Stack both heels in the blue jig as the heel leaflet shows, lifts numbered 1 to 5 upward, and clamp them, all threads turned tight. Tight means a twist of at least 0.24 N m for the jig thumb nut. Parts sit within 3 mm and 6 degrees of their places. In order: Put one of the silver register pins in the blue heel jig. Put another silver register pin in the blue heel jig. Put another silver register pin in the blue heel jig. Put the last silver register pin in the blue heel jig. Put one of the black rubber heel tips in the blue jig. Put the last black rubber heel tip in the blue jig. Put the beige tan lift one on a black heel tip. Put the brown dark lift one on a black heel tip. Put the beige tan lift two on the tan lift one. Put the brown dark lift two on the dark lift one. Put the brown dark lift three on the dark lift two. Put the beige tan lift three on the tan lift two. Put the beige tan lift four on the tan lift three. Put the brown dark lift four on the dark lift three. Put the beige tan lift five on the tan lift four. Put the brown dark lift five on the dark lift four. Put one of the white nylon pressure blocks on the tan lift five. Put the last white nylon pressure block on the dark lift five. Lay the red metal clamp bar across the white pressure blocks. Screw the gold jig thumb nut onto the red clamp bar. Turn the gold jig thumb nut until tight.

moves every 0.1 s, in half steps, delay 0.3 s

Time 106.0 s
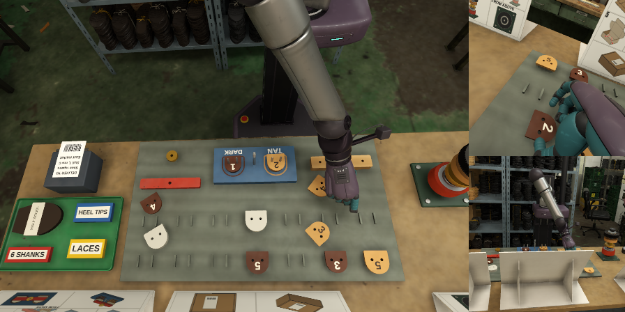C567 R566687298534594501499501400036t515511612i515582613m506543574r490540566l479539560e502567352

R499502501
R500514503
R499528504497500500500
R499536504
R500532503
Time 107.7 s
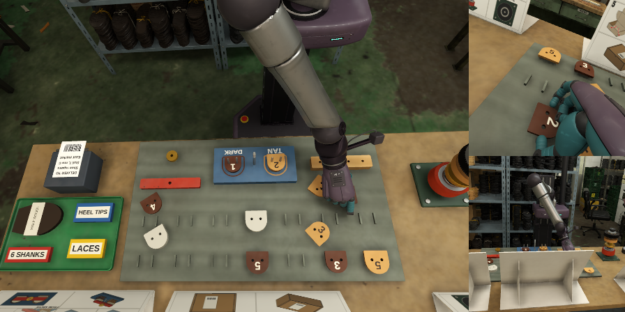C567 R566695299534594500499500400030t516516607i516578608m506543574r490540566l479539560e500575348

Rt500504499i501495498m500500497r500500497
Rl500501498
R501494501t500505499i501495499m500500498
R500484503500498500500
R489466503499492501500
R470450507499484504500
R448446510497472506500t500506499i500493498m500500499r500501498l501500499
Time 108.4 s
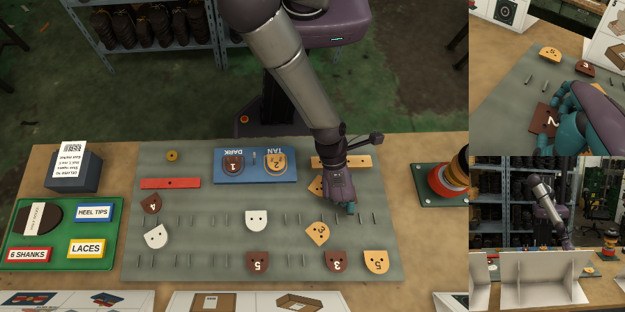C567 R566694299534594500499500400028t516517607i516577607m506544571r490540563l478540557e500575349

R428452516497460506500t501507499i501493498m500500498l501500498
R415460518496454507500
R410464518496452507500t500509498i501491497m500500498r500500498
R410464518499450507500
R410464518500450506500t500510497i501490497m500501498r500501498l500501499
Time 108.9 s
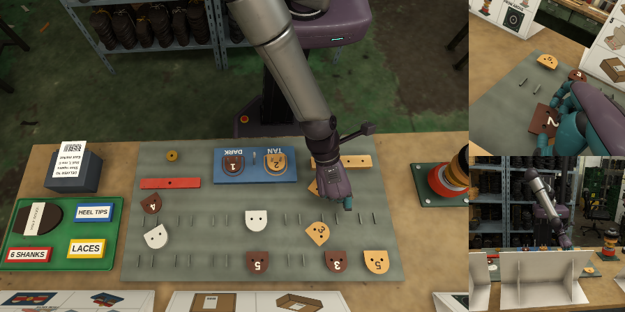C567 R557685301531595504518499402028t516517607i516577608m506544569r490541561l479540555e490566360

R410464518499450504500
R410464518500450503500t501511497i502489496l500501499e440526564
R408466519500450503500
R410464518503450503500t500512497i502487496m500500499r499500499l500500499
R411466519504450501500
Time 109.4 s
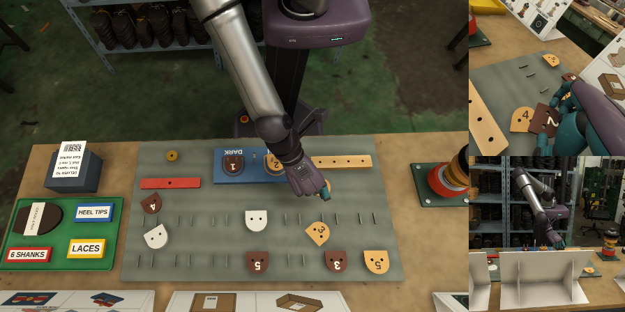C567 R536677305522597513554499416028t517518607i516577608m506544566r490542559l479541554e472570378

R412464518506450500500t500513496i502486495m500500498r500501498l500500498
R412466518504450499500
R414470519506450497500t500515495i503485494m500500498r500501498
R412478518507450499500
R412490518508450497500
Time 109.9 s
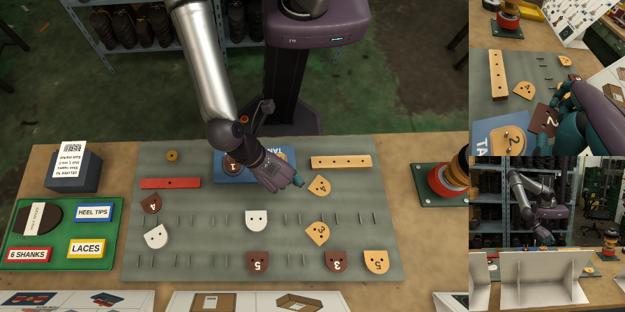C567 R515669309513597522582501443028t517518608i516577608m506545565r490542558l478541552e466575385

R415498518508450497500
R419506516510452496500
R435508515508460497500
R453508510507472499500
R476504507504484499500
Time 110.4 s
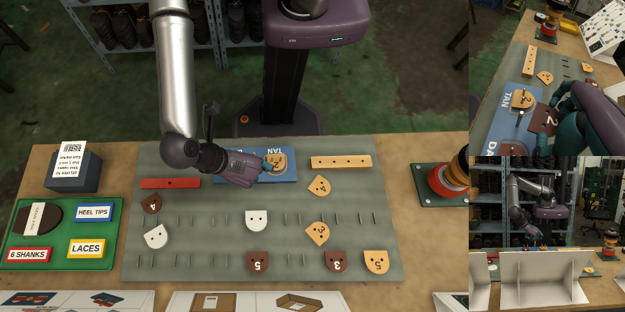C567 R494666313506595530598501479028t517518608i517577608m506545563r490543556l478541551e465583380

R492502503503492500500
hold
hold
hold
hold
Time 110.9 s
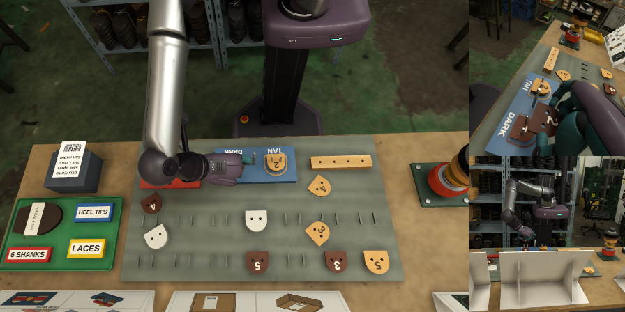C567 R485667315502594534600500495028t517518608i517577608m506545563r490543556l478541551e466587376

hold
hold
R504498501
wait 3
R503512514501496501500
R502526527503492500500
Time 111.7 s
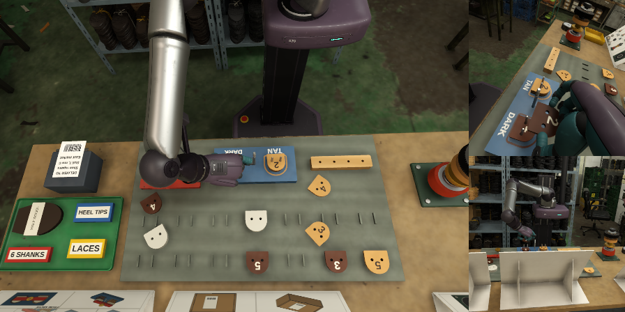C567 R486667315502594534600500496028t517518608i517577608m506545563r490543556l478541551e466587376

R502542541506488500500
R502552544506486500500
R502548533e492528500
R502540516
R501536504500504500500
R501538501500510500500
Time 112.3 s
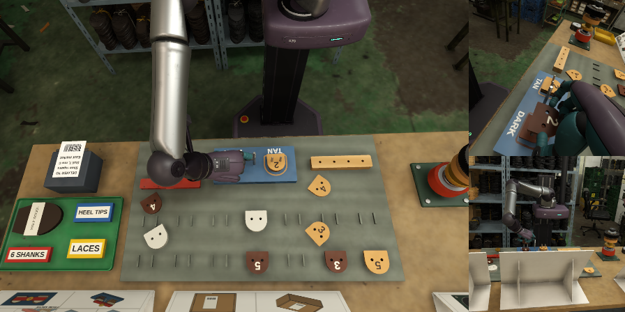C567 R486675322499593537600500503028t517518608i517577608m506545563r490543556l478541551e465590376

R500540500500512500500
R500534500500512500500
R501524501500510500500
hold
hold
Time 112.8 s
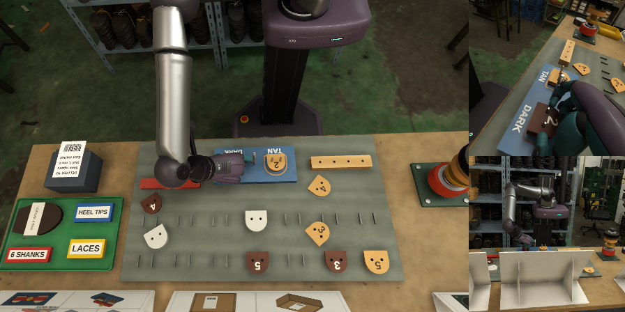C567 R486684322501592538600500499028t517518608i517577608m506545563r490543556l478541551e463596376

hold
Rt500509498i501489497
Rt500502499i500497499
Rt500498500i500502500
Rt499496502i499504503
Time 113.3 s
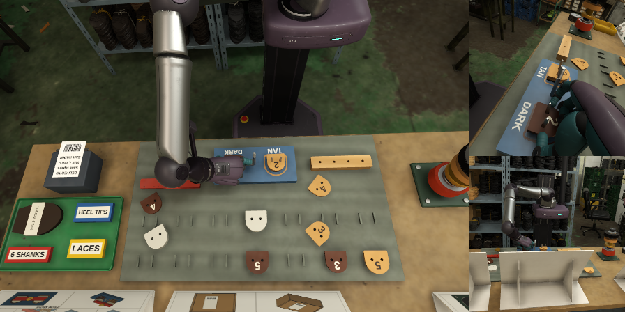C567 R486686322502592538600500495028t517518608i517577608m506545563r490543556l478541551e463596377

Rt498493507i499507508m500500501r500500501l500500501
Ri498506508m500499505r500499502
R501498501i499502504m500500506r500498506l501498505
Rt500499501i499499500m500500506r500499504l500499503
R501492501m500500506
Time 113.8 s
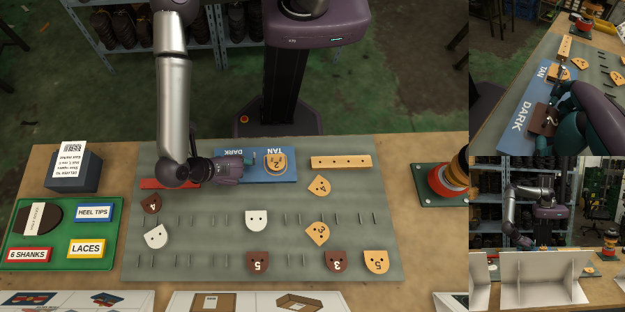C567 R486687322502592538600500495038t515511613i516584615m506544565r490543557l478541552e463596377

R501478501r500500502l500500502
R501456501m500500503
R501426501r500500502
R503406500499504501500m500500501r500500502l501500502
R514404491497514506500r500500502
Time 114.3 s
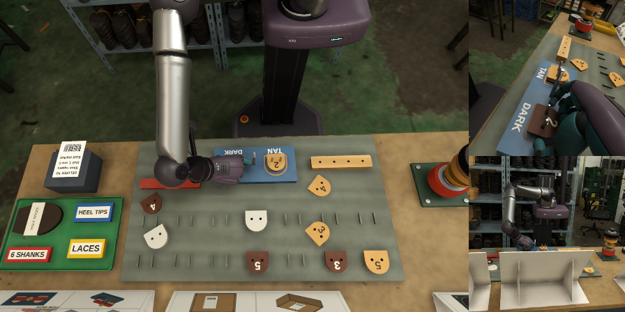C567 R486683322502592538600500495038t515510614i515583615m506544573r490541563l478540557e463594377

R527422479493530510500e504436530
R541456464489548517500r500499501l500500501e503444531
R551488454486562520500r500499501
R558506450485568521500
R559512449483572520500
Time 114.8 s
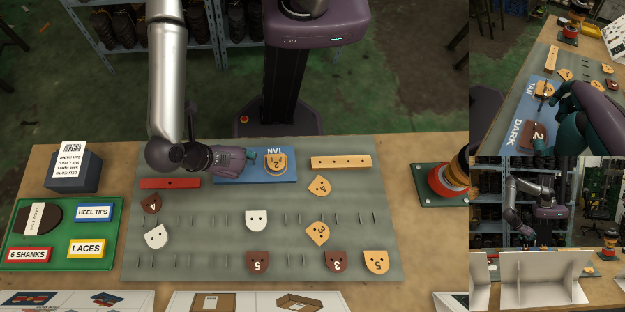C567 R489666318502594534598505479038t515510614i515583615m506544574r490541565l479539559e464580383

R559514449482574519500
R560514447480574517500
R559516446480574514500
R559516446482574513500
R559516449482576510500
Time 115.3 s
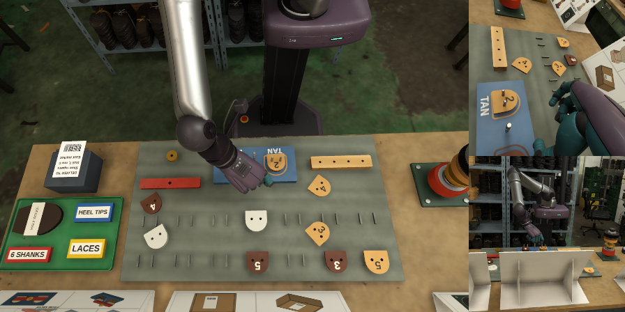C567 R502668306503598521570513430038t515510614i515583615m506544574r490540566l478539559e470567385

R559516449483574509500
R555514453483570506500
R552512453484566504500
R548510454484564504500
R546510456484564502500
